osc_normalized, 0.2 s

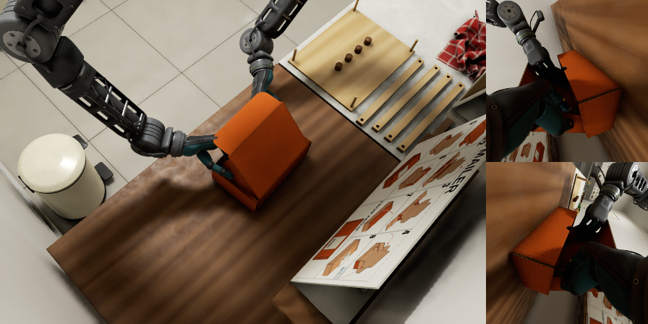R 220 -187 101, 93 21 -31, -20 98 6, 0, tips 15 38 124, 21 51 125, 4 53 124, -13 54 120. L 161 4 100, 91 28 -31, -30 95 -5, 0, tips 15 -36 123, 22 -49 125, 4 -50 125, -12 -50 121. Base. Camera 580 -443 1079, -34 27 -90, 53 84 5

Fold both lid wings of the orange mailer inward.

[0.000, 0.000, 0.000, 0.000, 0.000, 0.000, 0.95, -0.010, -0.059, 0.013, 0.005, 0.043, 0.010, 0.000, 0.028, 0.003, -0.002, 0.030, 0.005, 0.000, 0.000, 0.000, 0.000, 0.000, 0.000, 1.00, 0.000, 0.000, 0.000, 0.000, 0.000, 0.000, 0.000, 0.000, 0.000, 0.000, 0.000, 0.000, 0.000, 0.000, 0.000]
